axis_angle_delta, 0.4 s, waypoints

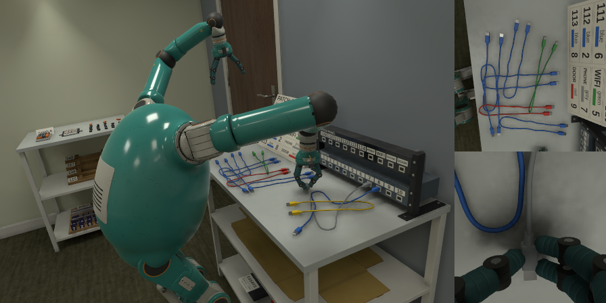R 488 -225 829, -1 3 -100, -82 57 3, 7, tips 0 -13 144, 12 12 146, -12 11 146. L 457 206 1234, 17 5 -98, 95 -27 15, 126, tips 0 75 145, 12 -74 147, -12 -74 147. Base. Camera -340 -1006 1413, 49 80 -35, 82 -56 -11

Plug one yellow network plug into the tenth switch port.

right position: -5.0 3.1 2.3; rotation: 0.01 -0.01 1.00 27.6; gripper: 0.0; thumb: 0.0 2.9 -1.7; index: 0.0 -2.4 -1.2; middle: 0.0 -2.5 -1.3
left position: 0.0 0.0 0.0
base: 0.0 0.0 0.0
